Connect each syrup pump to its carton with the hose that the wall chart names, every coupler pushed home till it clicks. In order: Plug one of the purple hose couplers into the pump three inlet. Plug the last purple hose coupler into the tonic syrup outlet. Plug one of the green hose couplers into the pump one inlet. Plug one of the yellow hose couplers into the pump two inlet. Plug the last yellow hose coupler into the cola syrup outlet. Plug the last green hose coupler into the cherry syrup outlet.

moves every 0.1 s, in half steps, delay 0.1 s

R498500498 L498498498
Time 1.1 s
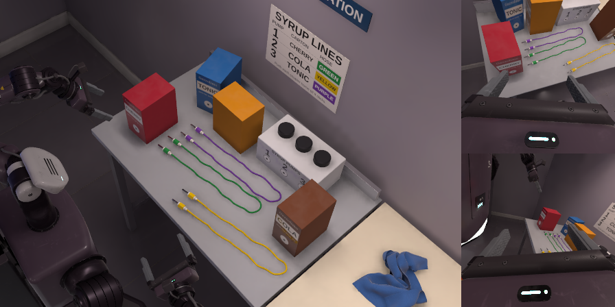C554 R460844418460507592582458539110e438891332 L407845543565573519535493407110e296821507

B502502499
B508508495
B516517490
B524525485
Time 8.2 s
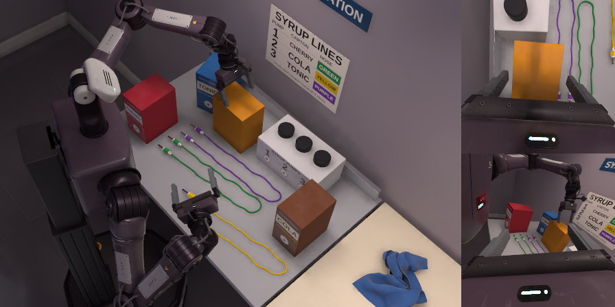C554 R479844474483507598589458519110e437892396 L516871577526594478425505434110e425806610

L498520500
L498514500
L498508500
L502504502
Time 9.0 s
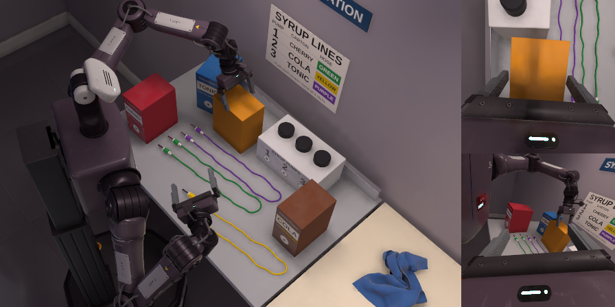C554 R479844474483507598589458519110e437892396 L517877577526594477424505435110e426809611

L499508504498500502500
L499512504497498504500
L500516502497498504500
L500520502497500504500
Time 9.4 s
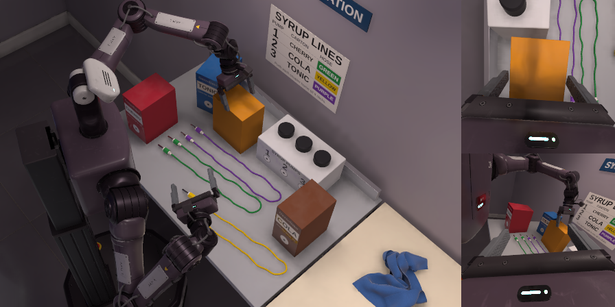C554 R478844474483507598589458518110e437892396 L517877577525594476424503435110e427809611

L498524502497500506500
L498528502
L496532501
L496526499497500504500
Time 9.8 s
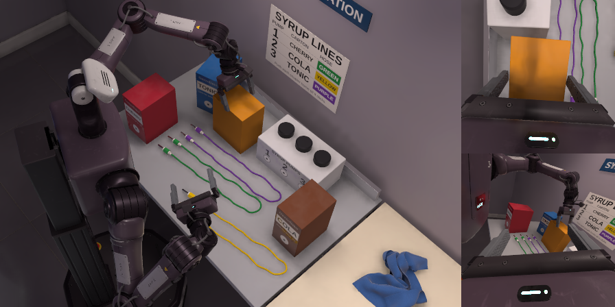C554 R479844474483507598589458519110e437892396 L517879577523594474425501434110e428810610

hold
hold
hold
L496502499500500500500
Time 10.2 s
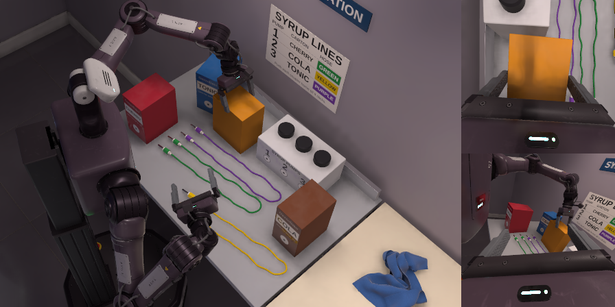C554 R479844474483507598589458519110e437892396 L517880577523594474425500434110e428811611

L496496499
L496494499498500500490
L496494499498500500490
L496494499500500500490
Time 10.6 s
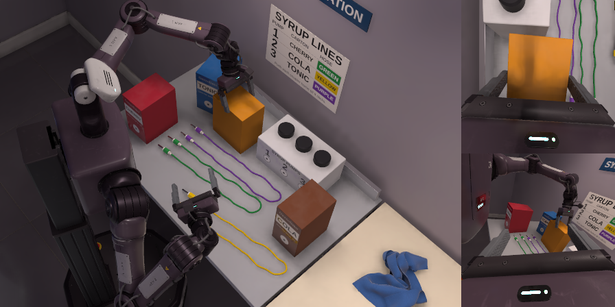C554 R479844474483507598589458519110e437892396 L517881577523594473425500434110e427811611

hold
L496490499
L496484499
L500478502
L507474507
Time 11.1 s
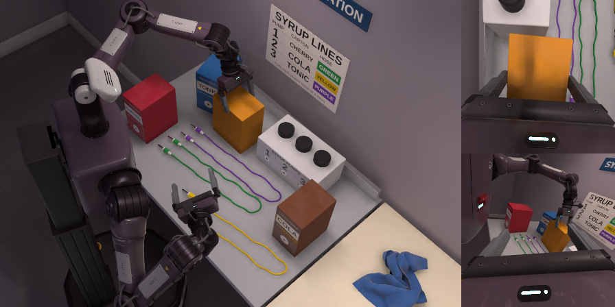C554 R479844474483507598589458519110e437892396 L517881577523594473425500434110e427811611

L514472512
L524474518
L529476520
L529476520503498492500
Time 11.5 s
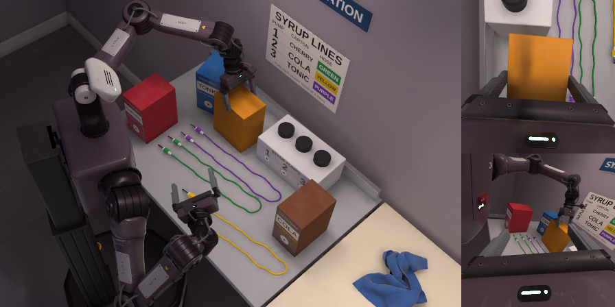C554 R479844474483507598589458519110e437892396 L520880580520594472425497434110e431810609

L524476516
L517474511
L509478505
L504486503
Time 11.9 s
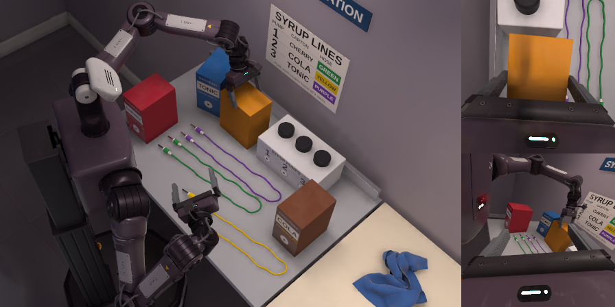C554 R479844474483507598589458519110e437892396 L524880583522594473425498434110e433810607

L500492500
L500498500
L502500502498500498510
hold
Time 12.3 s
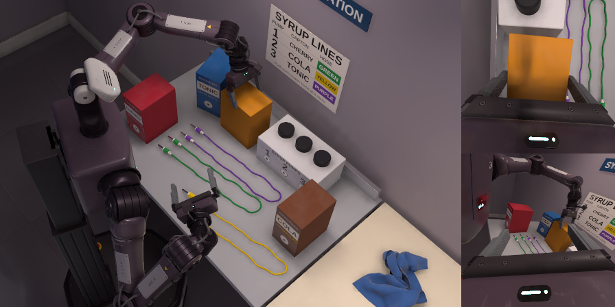C554 R478844474483507598589458519110e437892396 L524881583523594474425500434110e433810607

hold
hold
hold
hold
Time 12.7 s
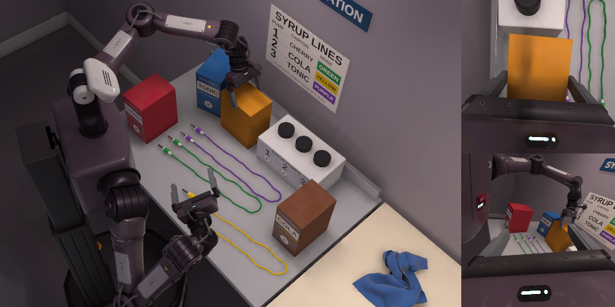C554 R478844474483507598589458519110e437892396 L524881583523594473425500434110e433811607

R509506505498496502460e501480478 L500496502
R518514513495494503460e504460456 L498490500
R527524520493492505460e514444445 L496482499
R534532531493488505500e541448455 L496474499
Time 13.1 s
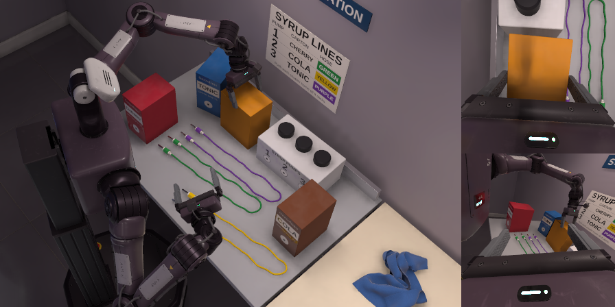C554 R481846475480509598589460522110e437887391 L524880583523594473425500434110e433810607

R536542546491486505460e567450469 L496464499
R534550559489486505460e580448477 L496462499
R527552567487486504468e583446484 L496462499
R517552567487488504500e581450496 L492470501
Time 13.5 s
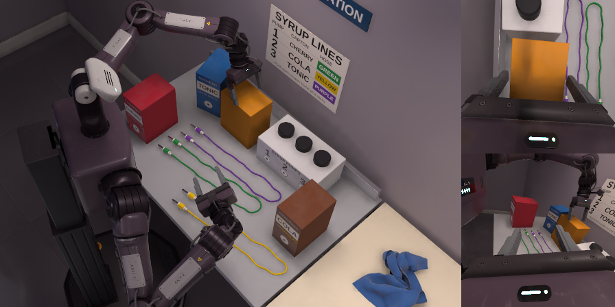C554 R490855486469514594587466534057e450876384 L525875582524593473425501434110e432808607

R512550570489488505500e579460510 L492476503498500502500
R504548573487490504500e581480528 L489480505496498499500
R499548577488490502500e578506550 L485486508495496495500
R492548584488490502500e577520568 L471490516493492493500
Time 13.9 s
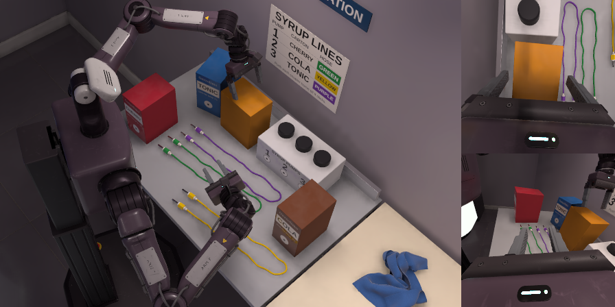C554 R493867501459521588584473546040e468868385 L524869583524593472426499433110e431806607

R483550590486488502500 L458494524489488490500
R476550596484488500500 L447498531486486486500
R474548595484490498500 L438500535483486481500
R474546593484492498500 L436498537483484479500
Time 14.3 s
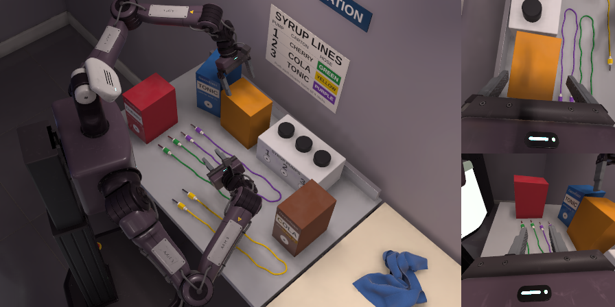C554 R490879521450529582580480556040e483874402 L516867587534588468431500427110e417811616

R472548593484492498500 L436494537483482479500
R475548591484492498500 L439490534484482482500
R477548590484492498500 L445490532486484482500
R477546590484492496500e532490602 L454492528488486482500
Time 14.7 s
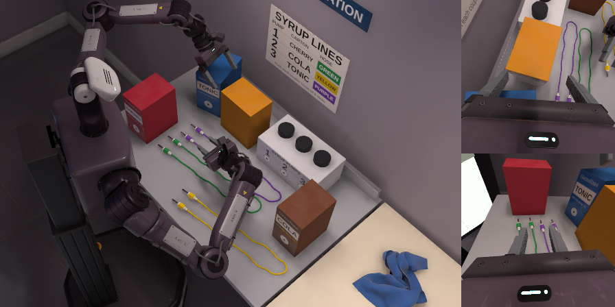C554 R485890542445539574576486564040e492877424 L502867596552577463442500419110e391822622

R479548588482494495500e530478599 L460494523490488484500
R485550587482496495500 L469494516492490487500
R490548581485496494500 L480496509493492491500
R494544570487496494500 L489498505497494493500
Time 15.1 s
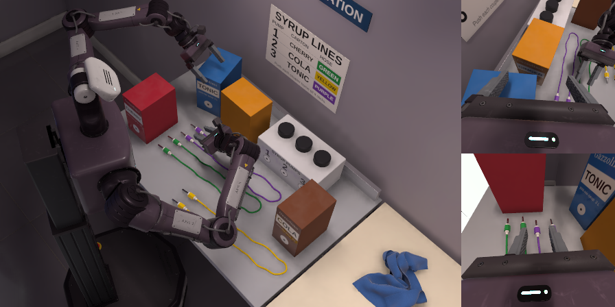C554 R480903565442551564571494570040e498873452 L493865603565566463451500413110e372831620

R500540559486496496500 L494498499499498496500
R502534545488496496500
R501526533492498497500
R502520516494498497500
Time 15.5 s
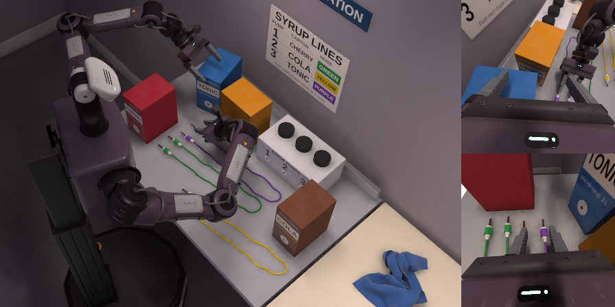C554 R480912576442558557569499572040e498868466 L492865603568564463452500412110e370832620

R501512506496498497500 L499498496
R502504500
hold
hold
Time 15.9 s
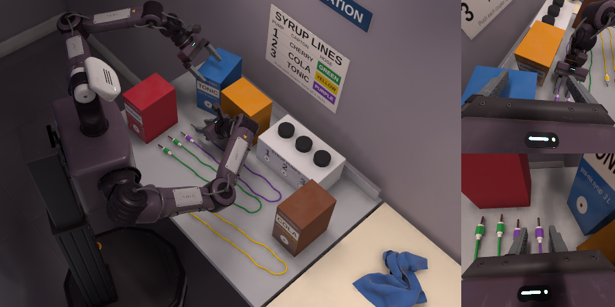C554 R481915579442560554568500573040e497866471 L492865603568564463452500412110e370832620

hold
hold
R496498497
R495496495 L499498496
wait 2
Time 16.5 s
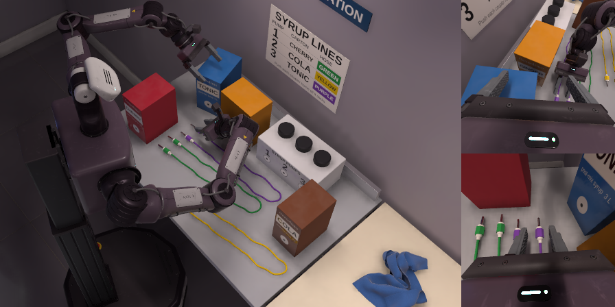C554 R481915579442560554568500573040e497866471 L492865603568564463452500412110e370832620

R498500498 L501498496
R493504505
R486510510
R484518510498498500500
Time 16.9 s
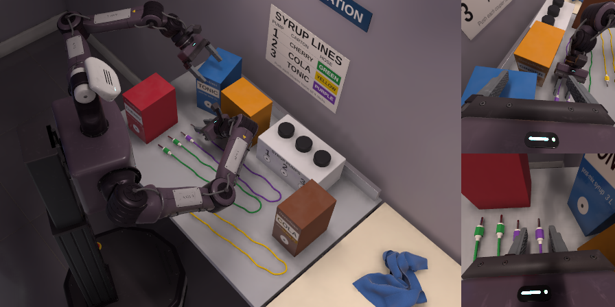C554 R480916580442560554568500573040e497866471 L492865603568564463452500412110e370832620

R487528508
R493528505
R496526499
R498520498
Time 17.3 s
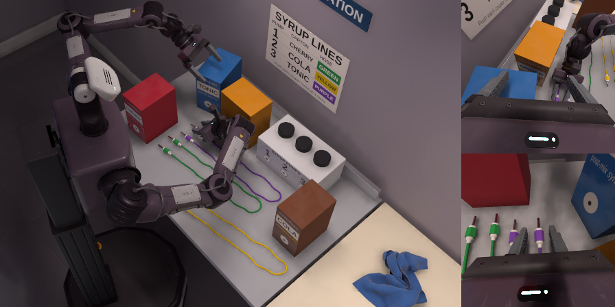C554 R478922582441561553567501574040e494867475 L492865603568564463452500412110e370832620

R499516496
R499510496
R498506498
hold
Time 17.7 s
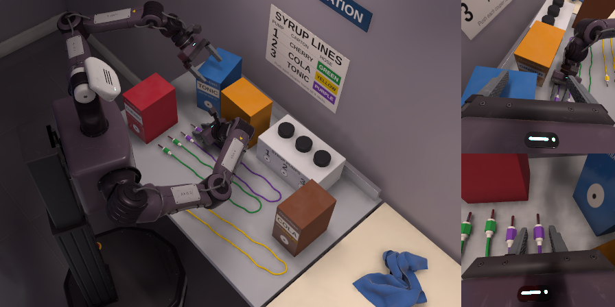C554 R478925582441561553567500574040e493868476 L492865603568564463452500412110e370832620

hold
R499498496500500500460
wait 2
R498498498
hold
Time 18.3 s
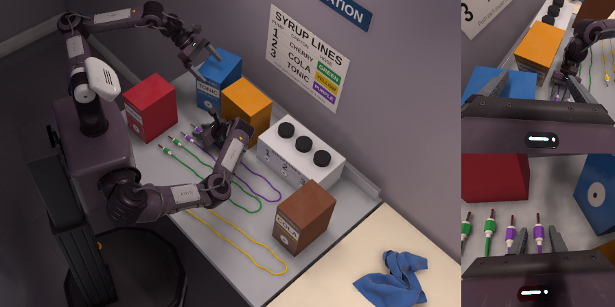C554 R478926582441561553567501574039e493868476 L492865603568564463452500412110e370832620

hold
hold
hold
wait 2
R501484494502504498500 L508498489500496500468
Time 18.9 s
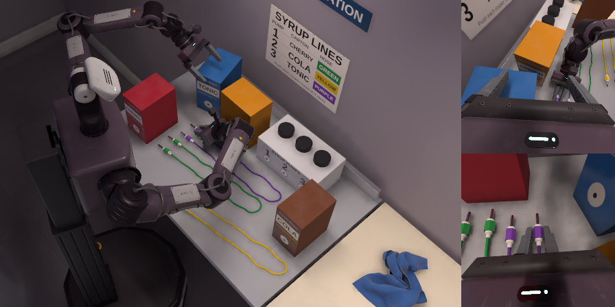C554 R478926582441561553567501574019e493868476 L492865603568564463452500412110e370832620

R505470493505508497500 L521500479500494500500
R515460482507514495500 L535500467500494500500
R526456473507520493500 L546502458500494500500
R540456461509524491500 L560504450500492500500
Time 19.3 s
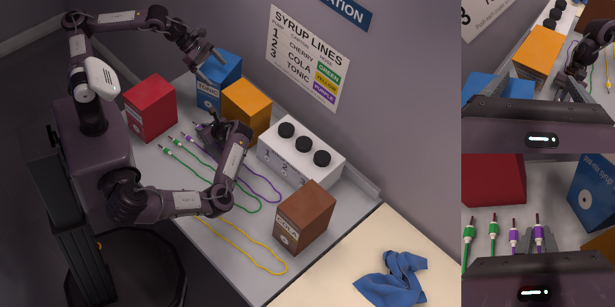C554 R480919580448561560573496568019e496870468 L498866598569564466456500410099e374831621

R552456451509528491500 L569506443500490500500e574470509
R559462444510530489500 L576504438500490498500e580464506
R561468440510532487500 L578504435500490498500e591472501
R562472438508532485500 L578506435500492500500e600478494
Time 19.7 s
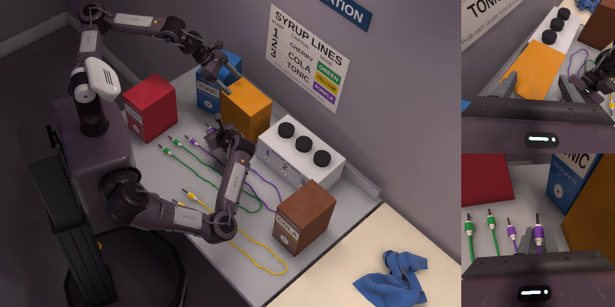C554 R493910569468560574586485549019e498874448 L514868585571564471462499407078e389825623

R562476438508532485500 L578506435500492500500e603480487
R562480438506532485500 L578508437500490498500e600484480
R562484438506532485500 L576508434500490498500e599484472
R562486438505532482500 L576508434502490500500
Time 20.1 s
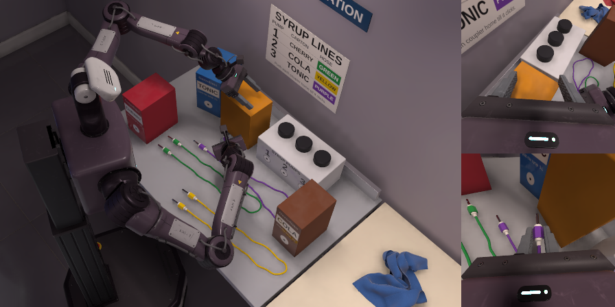C554 R507906555494558581593473526019e495875428 L532870571573564475468499405078e410820620

R560488436503532482500 L578508435502490500500
R560490438502532484500 L578508435500492498500
R560494438500532484500 L578508437500492498500
R560496438501534482500 L578508439500490500500
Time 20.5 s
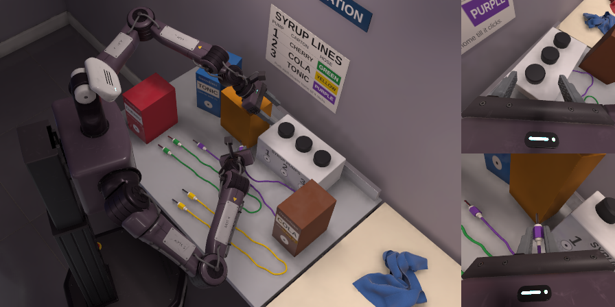C554 R520903541522555580592461502019e490874413 L550872557574564480475499403078e432818611

R558498438499534482500 L578510437500490500500
R558502438496532483500 L578510437500492498500
R557504440496532483500 L578512439500492498500
R555506441496532483500 L575512440500490498500
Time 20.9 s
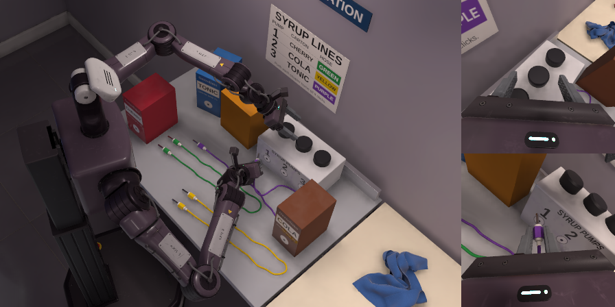C554 R534904527548552571584449480019e485872403 L568875543575564485481499402078e450820595

R553508441494534483500 L571514442500490500500
R553512441492534483500 L562514450500492500500
R553516441492532485500 L552516459500492498500
R550520445492532485500 L541514472500492498500
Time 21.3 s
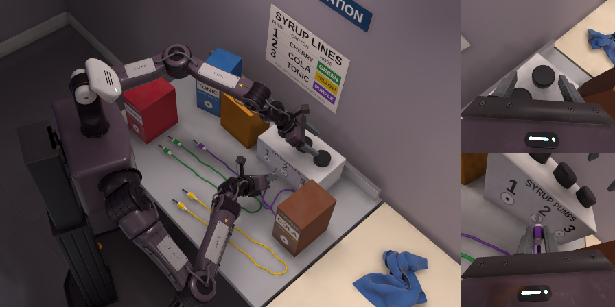C554 R547906514570547553570438463019e482871399 L584879530576565490488499401078e463824574

R548520450490532486500e514498514 L529516480
R541520457490528488500e525492520 L516514490500496498500
R535520467492524489500e525494524 L505512497
R525520479493520491500e522500527 L498504502500498500500
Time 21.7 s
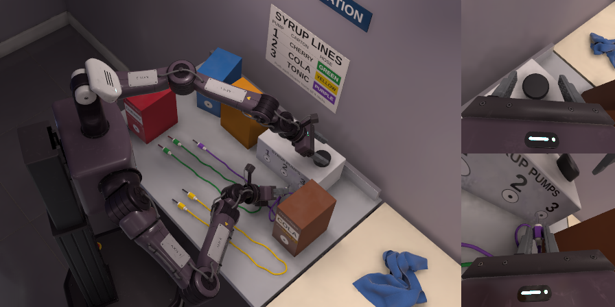C554 R558912502585543531553429454019e485870402 L590883525576564493492499400078e467829559

R518514488495516493500e520502527
R509510495497510495500e515502522 L494498501
R504506501498506498500e512500516
hold
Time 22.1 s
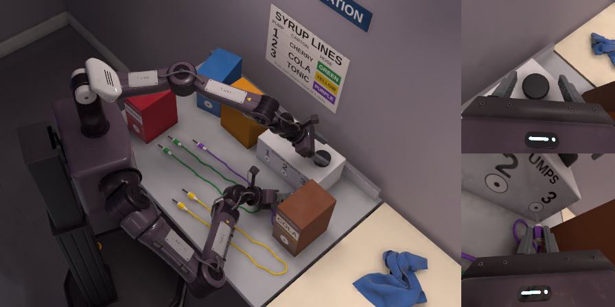C554 R561915501589540522546426452019e488870406 L590883525576564494492499400078e467829559

L496498501
hold
hold
hold
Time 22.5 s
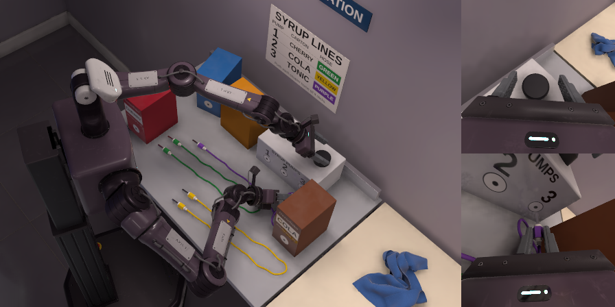C554 R561915500589541522546426451019e489870406 L590883525576564494492499400078e467829558

hold
L493498503
R497498504 L493500505
L493498505
R497498504
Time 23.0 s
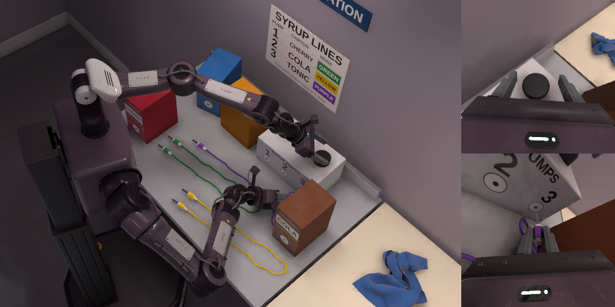C554 R561915501589541522546426451019e489870407 L590883526576564494492499400078e467829559

hold
hold
R499500504 L492516501
R503500507e507496509 L490534503502502500500
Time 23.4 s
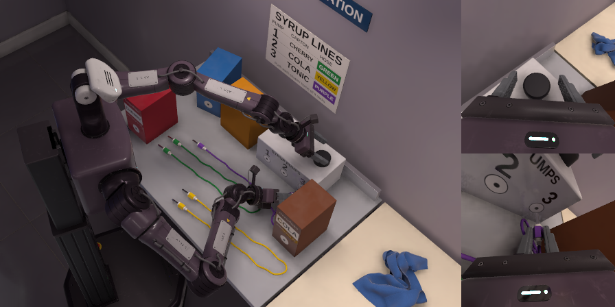C554 R561915501589541522546426451019e489870407 L590883526576564494492499400078e467829559

R507500509e511492510 L491538505
R507500509e511494510 L493528503500500498460
R505498509e509496509 L494518501500500498460
R503498507e507494507 L496508499500500500460
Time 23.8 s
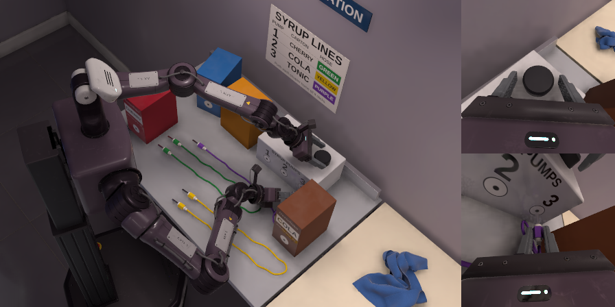C554 R563916503589540522546426451019e491869409 L589891526576564494491500400078e467832561

R503498507e509494509 L496500501500500500460
R505498509e508496511 L494498499500500500460
R506498513e508498513 L492498499500500500490
R510498514e510498516 L492498499500500500490
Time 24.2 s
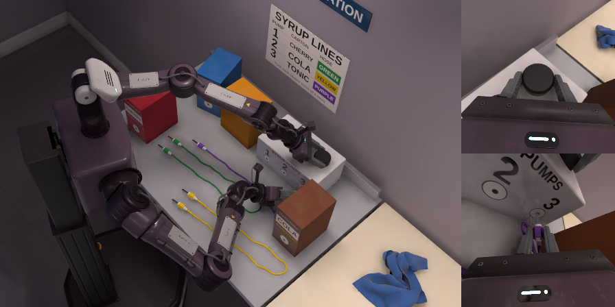C554 R565915504589540522546426451019e493867410 L589892526576564494491500400060e467833560

R510498516e510498516 L492498499500500500490
R514496518e510498518
R517494523500498500500e511498520
R519490525502498498500e511496520
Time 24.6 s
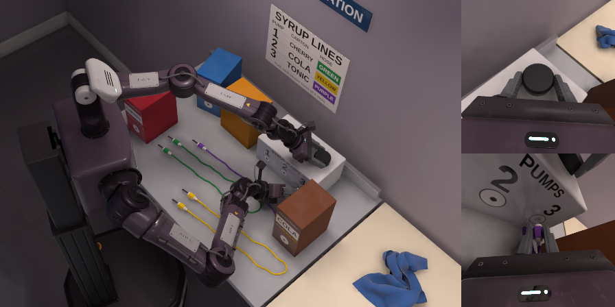C554 R567915507589541521546425451019e495866413 L589892526576564494491500400060e467833561

R524486530505496497500e515494524
R526484532e513494524
R517486525
R514490518505498497500
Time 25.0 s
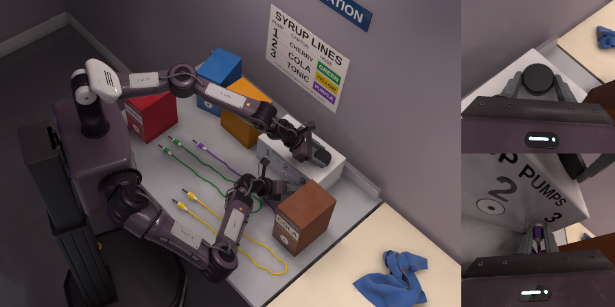C554 R570915509589541521546425452019e497864416 L589892527577564494492500400060e467833561

R503494508502498498500
R496496501
R494498499
hold
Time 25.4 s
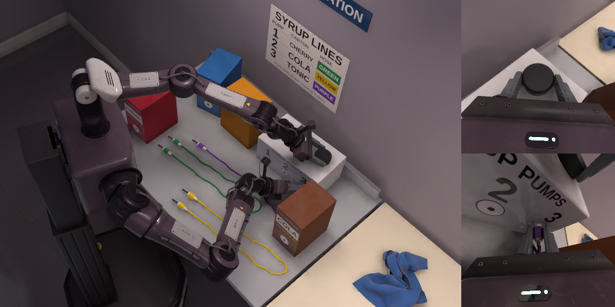C554 R571915510589541521546426452019e497864416 L590892528577564495493501400060e467833561

hold
R495498503500500500500 L489498490500502502518
R497498504500500500515 L489496492
L489486492
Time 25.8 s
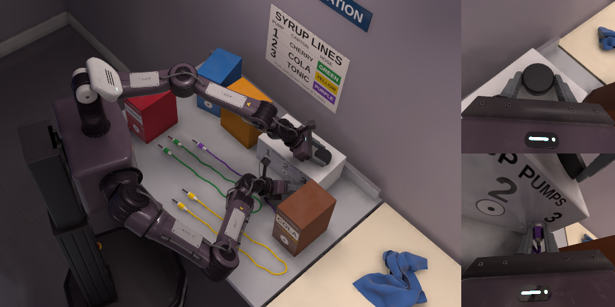C554 R571915510589541521546426452019e497864416 L590892528577564495493501400060e467833561

L489472490
R490494501 L494456499
R480488499e504492499 L495452505
R472482500e507482495 L489458508
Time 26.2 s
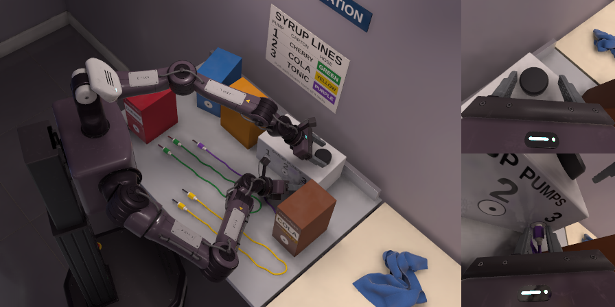C554 R570915510589541522546426452034e497864416 L589886526576564494492500400078e467830561

R471480502e505484495 L480470513
R473480504500496502500 L468476526
R472482510502492502500 L454478538e479474562
R467478519505486505500 L440478548
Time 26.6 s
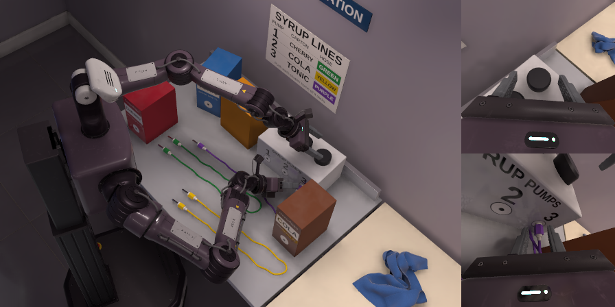C554 R564911510588542524548426452034e498861414 L584879530576564494492500400078e465825568

R464476527507480507500 L429478556
R459474534509476509500 L422480561
R451476543510472512500 L420482565
R449478547510470514500 L420486565500498500500
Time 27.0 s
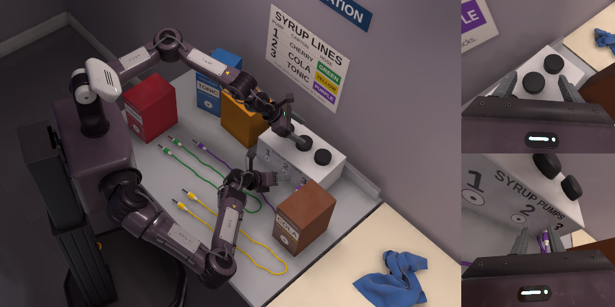C554 R554905519578545543562434458034e495860408 L566874544577564494492501400078e452819592

R447484547508468513500 L420486565
R445486547508466515500 L420488565
R443488544508468515500 L420488565
R441492544506468515500 L420488565e419494555
